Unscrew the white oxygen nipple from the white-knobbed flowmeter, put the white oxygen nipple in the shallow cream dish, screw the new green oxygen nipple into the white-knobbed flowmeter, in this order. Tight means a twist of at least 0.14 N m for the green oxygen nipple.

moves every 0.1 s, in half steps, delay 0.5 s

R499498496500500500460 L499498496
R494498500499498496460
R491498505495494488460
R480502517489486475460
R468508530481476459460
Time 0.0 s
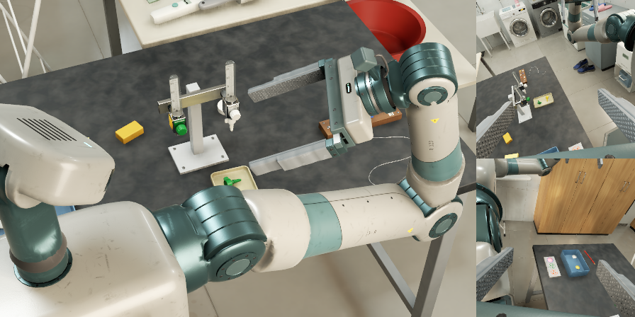C546 R503705463411544506500487599128e578758470 L384687480584551517513511401128e294720430

R452518546470464446486
R441534558460454440500
R435558565451452445500
R433582570445452457500
R436604570444460477500
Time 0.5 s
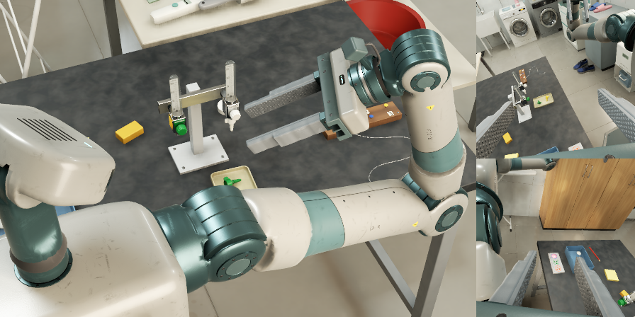C546 R502706464414551500495490599048e579754470 L384687479584552517513511401128e294720430

R441622566445470497500
R446636564452484517500
R451646560462496532500
R458650559474510543500
R464654559484524550500
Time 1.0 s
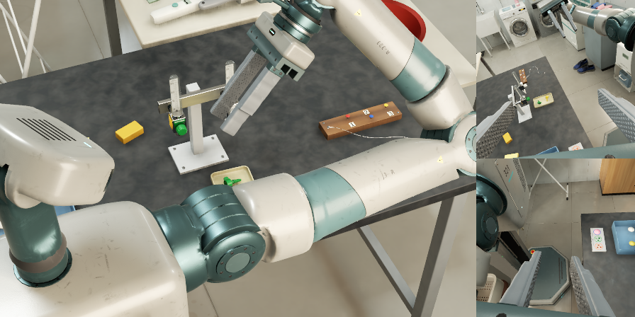C546 R490715476443571458466526590044e586723472 L384687480584551517513511401128e294720430

R469656563497538555500
R474658569507552554500e524608448
R485656578517564551500e530636417
R498654588526576546500e528660385
R516646599534586537500e519684353
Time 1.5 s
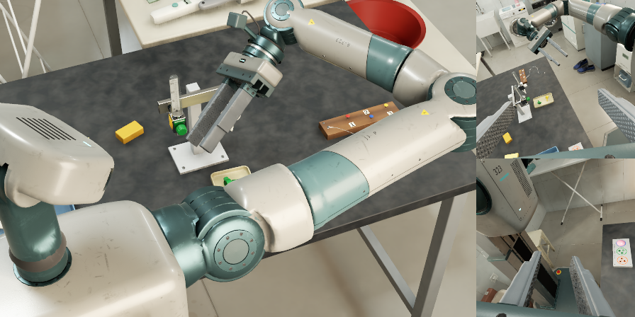C546 R480741489440546435452545575044e584710476 L384687480584552517513511401128e294720429

R532638609537594529500e506684333
R549624621537600519500
R566610628536606512500
R578586636531608505500
R586564642525610505500
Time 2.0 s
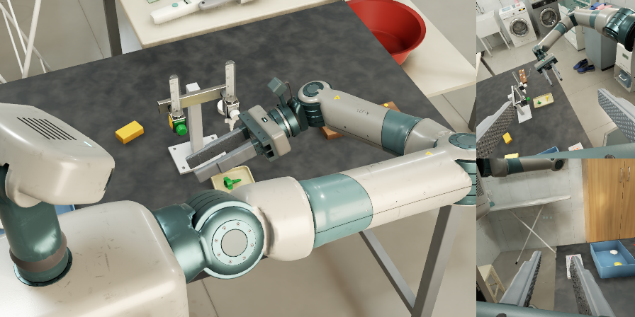C546 R477771504409522464470525592044e588731466 L384687480584551517513511401128e294720429

R586534642519606507500
R581512636515598511500
R566494612510580512500
R549486586506562510500
R531484555504540507500
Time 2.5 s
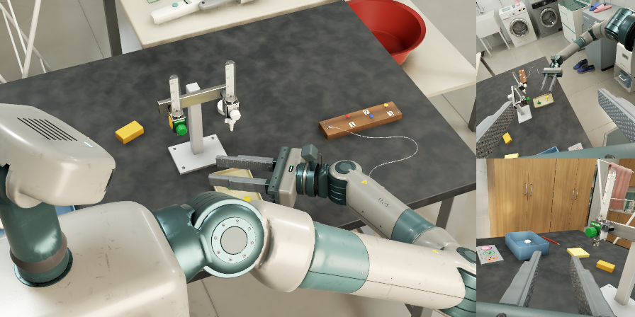C546 R487794528406511532532502595044e587764434 L384687479584551517513511401128e294720429

hold
hold
hold
hold
hold
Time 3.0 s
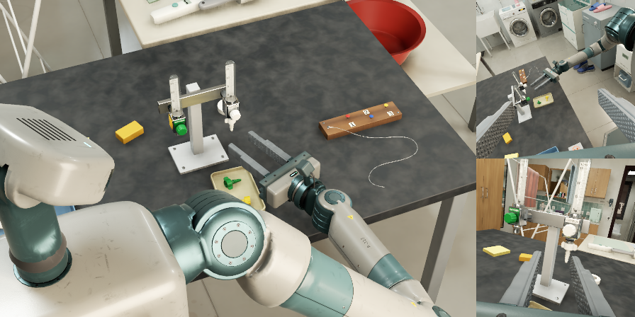C546 R499796551437502577577499563044e574784420 L384687480584551517513511401128e294720430

hold
hold
R499496498
R497494497
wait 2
R500498497
R500498497
hold
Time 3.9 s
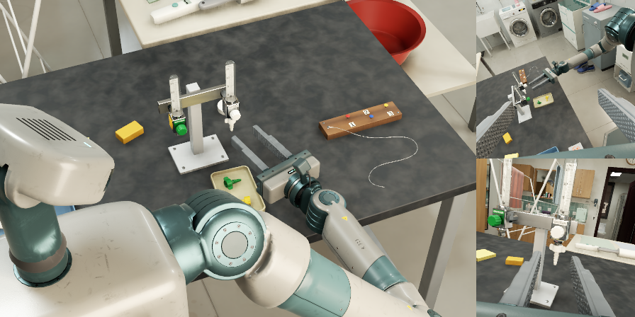C546 R501795553442501581581500558044e572787420 L384687479584551517513511401128e294720430

R500498497501500502497
R500498500501498502500
R501498504500492500500
R499500514500480500500
R497502524500466500500e514482566
R490504532500450500500e513476602
R484502537500436500500e510468638
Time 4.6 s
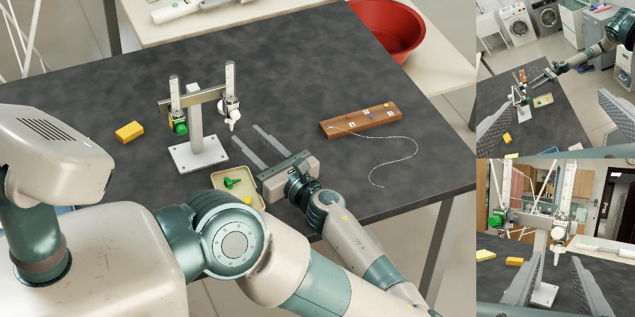C546 R501795553442501581581500558044e572786420 L384687479584551517513511401128e294720430

R480500535500428500500e503456662
R476498528500428500500e493454668
R476494521500430500500e476456667
R473494512502434499500e463460657
R473492505502438499500e449466650
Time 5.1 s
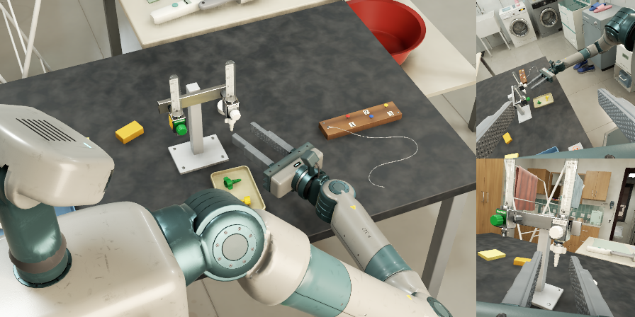C546 R500796556430500572572500570041e573785428 L384687479584551517513511401128e294720430

R472494500502440499500
R472496498500442497500
R471496493500442497500
R470496489500442497500
R470494486500446497500
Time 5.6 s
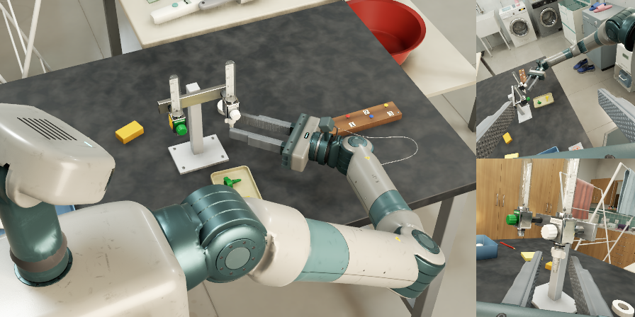C546 R495796563405499532532500595041e571778459 L384687480584552517513511401128e294720430

R474494485499454498500
R480494486499466498500
R487494488500478500500
hold
hold
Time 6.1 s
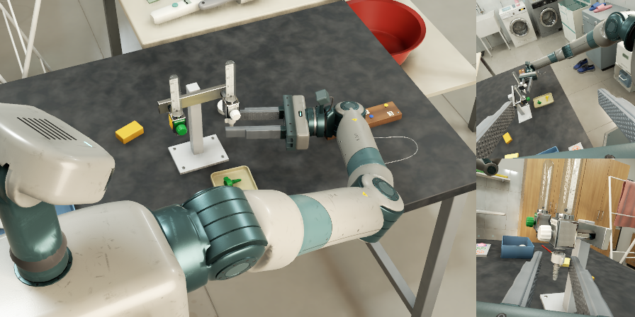C546 R490796563400499493493500600041e555774485 L384687480584552517513511401128e294720429

hold
hold
hold
hold
hold
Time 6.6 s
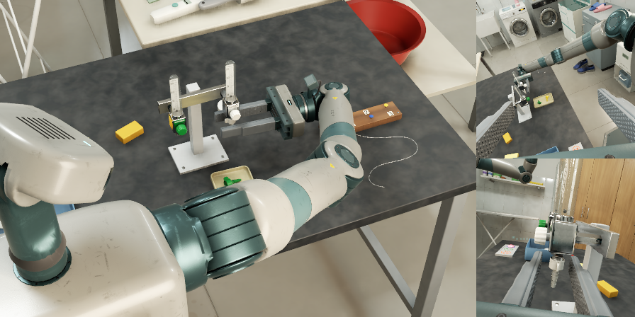C546 R487796561404499471471500596041e540770500 L384687480584551517513511401128e294720429

hold
R499496496
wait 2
R497496497502502499460
R497496497502504499500
R497498500502510499500
R497496500500518500500
R497496505500534500500e580516427
R498496510500548500500e612504400
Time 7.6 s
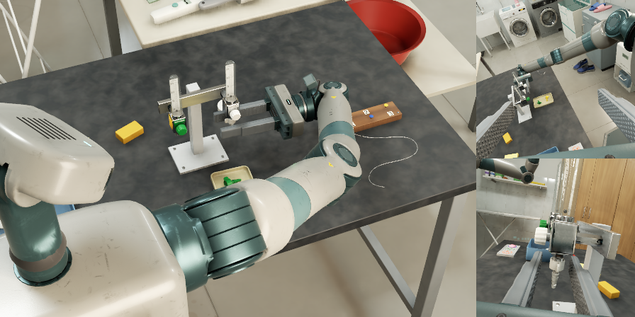C546 R486796561404499470470500596041e540770500 L384687480584551517513511401128e294720429

R499496514500560500500e630486387
R500496516500566500500e625476384
R501496517498568501500e606478387
R503496516498570501500
R504496517500574500500
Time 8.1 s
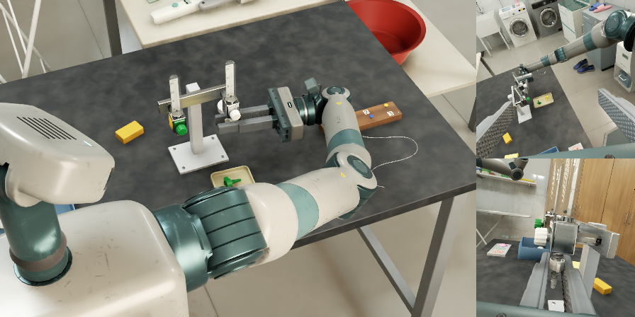C546 R486796562402500481481500598018e546772494 L384687480584551516513511401128e294720429

R508498519500580500500
R511498519500584500500
R515498518500590500500
R520498517500596500500
R523498515500600500500
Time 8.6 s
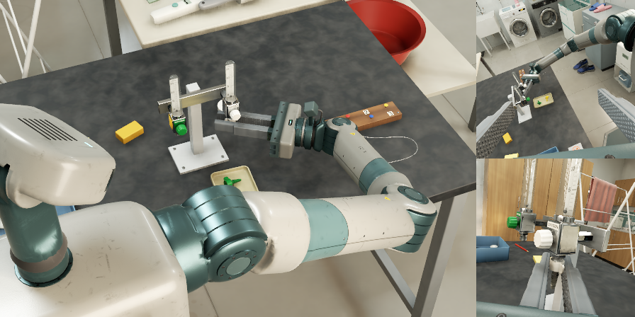C546 R486796566403499526526500597018e569769472 L384687479584551517513511401128e294720429

R526498512499604498500e358662397
R529500510499606498500e326656430
R531498505500610500500e305638468
R530498501501606502500e290618497
R529496497501596502500e283596513
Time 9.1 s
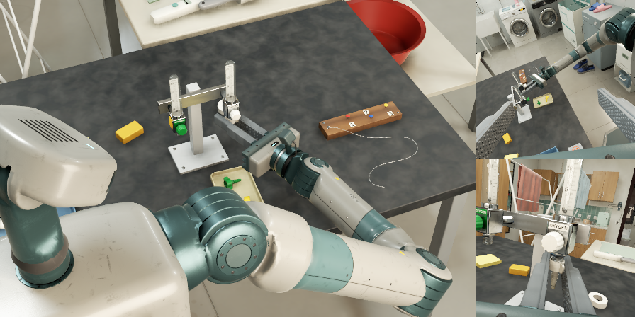C546 R489796570435500576576500565018e573781447 L384687479584551517513511401128e294720429

R520496493500576500500
R513498494500554500500 L502498496
R508496494500532500500
R503496495500516500500
L502498496
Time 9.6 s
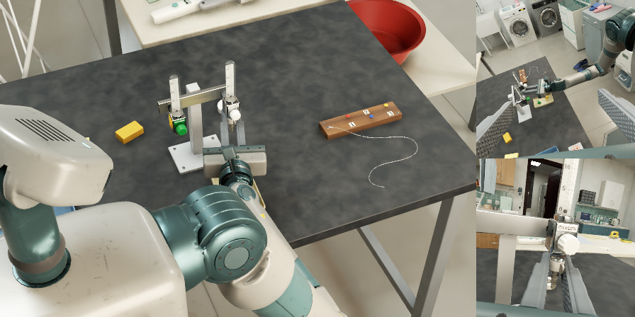C546 R494796572495500600600500505018e541810433 L384687479584551517513511401128e294720429

hold
hold
R500498497
hold
hold
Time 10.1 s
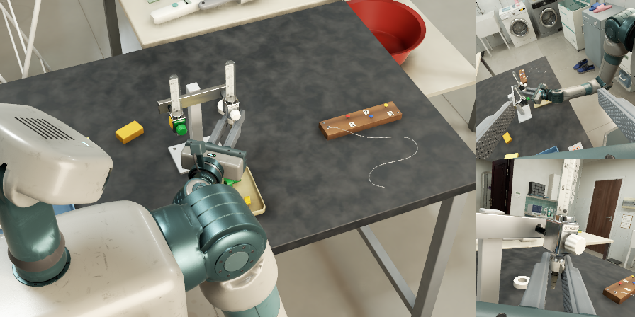C546 R497796572532500595595500468018e514820435 L384687480584551517513511401128e294720429

hold
R497498497500492500524
R493496498500480500500
R487496500500458500500
R483498501500438500500
R477498501500418500500
R473500496500404500500
R469498492500396500500
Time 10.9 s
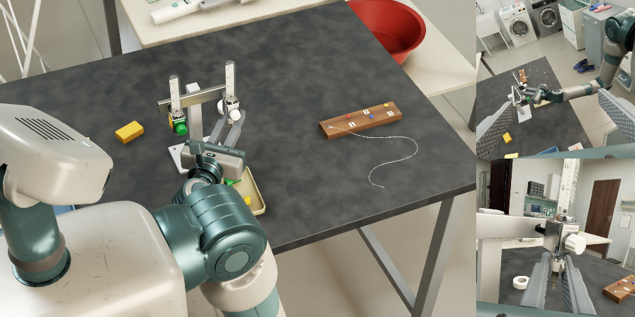C546 R497796572531500595595500469032e514820435 L384687479584551517513511401128e294720429

R468498487500396500500
R470498483497396500500
R473500478497398500500e593390579
R477500475497402500500e572388604
R482498473500404500500e550386628
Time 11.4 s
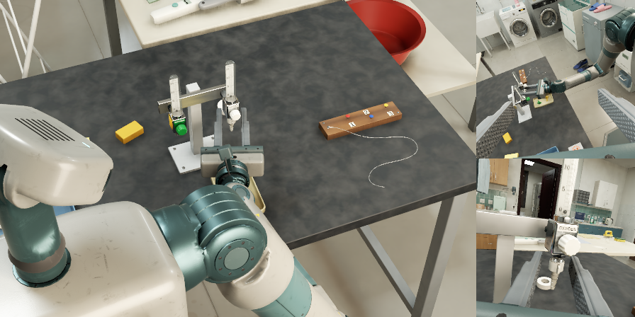C546 R494796572492499600600500508042e544808434 L384687479584551517513511401128e294720429

R489492475501408502500e525394644
R498490476501414502500
R501490476500420500500
R501492476500426497500
R501494476500430497500
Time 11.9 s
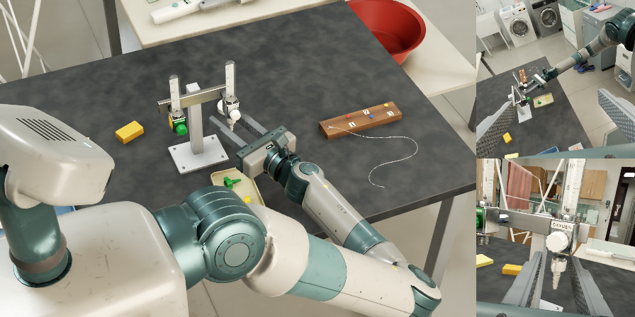C546 R487797570431500572572500569042e570785445 L384687480584551517513511401128e294720429

R501498476500432497500
R501498476499432498500
R500498479499440498500
R497496481499450498500
R496494485500468497500
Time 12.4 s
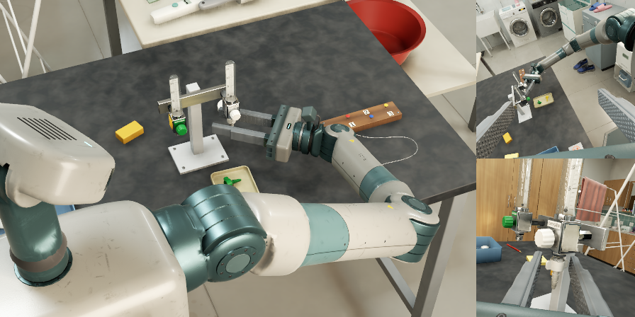C546 R486796566403499523523500597042e569771471 L384687480584552517513511401128e294720429

R497494490502482499500
hold
hold
hold
hold
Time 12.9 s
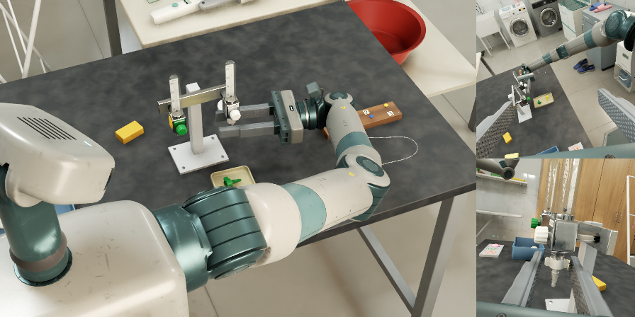C546 R486796562402499482482500598042e550770493 L384687480584552517513511401128e294720429

R497498497500502500460
R497498497500504500460
R497498500500510500466
R498498501500518500500
R498498507500536500500e578504431
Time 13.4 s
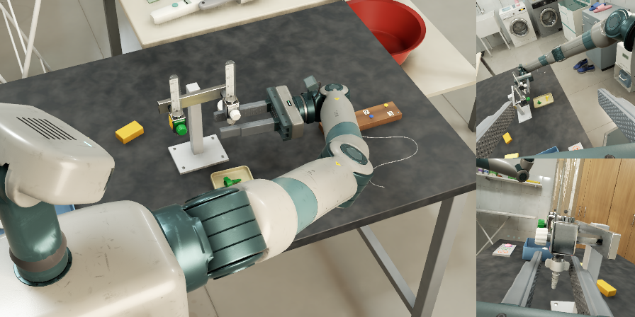C546 R486796561403500474474500597042e545769498 L384687479584552517513511401128e294720429

R496498511500550500500
R499498514500562500500
R500498516500566500500
R503498516500568500500
R503498516500568500500
